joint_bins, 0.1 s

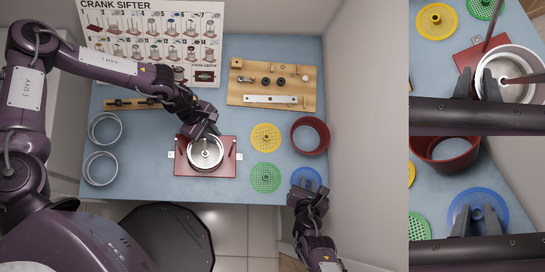R joints 72 34 -133 78 8 -18 -78, 591 -144 21, 63 32 -71, 45 -89 -1, 20. L joints 67 58 -104 100 -29 4 -129, 459 149 85, 17 -55 -82, -96 -29 -1, 18. Torso joints 905. Base. Camera 272 -22 1109, 16 18 -97, 75 -66 0

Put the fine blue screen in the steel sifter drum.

128 128 128 128 128 128 128 0 129 130 128 130 127 128 128 42 128 128 128 128
